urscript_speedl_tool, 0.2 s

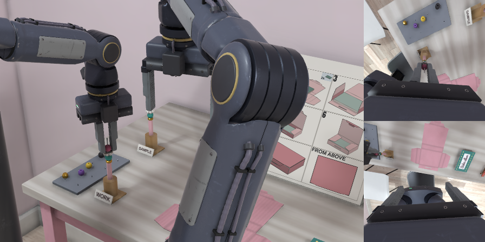R -5 412 884, 0 100 0, 93 0 -36, 110. L -171 586 1065, 0 100 0, 91 0 42, 15. Base. Camera 717, -1 44 90, 100 1 0

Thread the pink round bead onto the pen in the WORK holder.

speedl(in_tool([0.000, 0.000, 0.000, 0.00, 0.00, 0.00]), a=5) # right
rq_move(0) # right
speedl(in_tool([-0.002, 0.003, -0.003, 0.00, 0.00, 0.00]), a=5) # left
rq_move(193) # left
set_base([0.000, 0.000, 0.00])
